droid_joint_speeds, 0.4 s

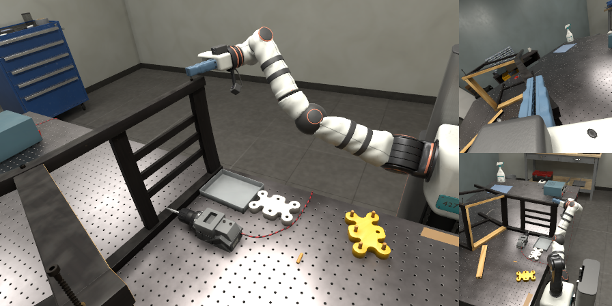R joints 133 63 48 23 -92 -33, 249 -705 354, 91 -42 -2, -42 -89 -15, 3. Torso joints 489. Camera 876 -182 627, -68 -47 -56, -51 86 -10

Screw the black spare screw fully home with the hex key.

[-0.23, -0.08, 0.18, -0.29, 0.00, 0.21, 1.00, 0.000]
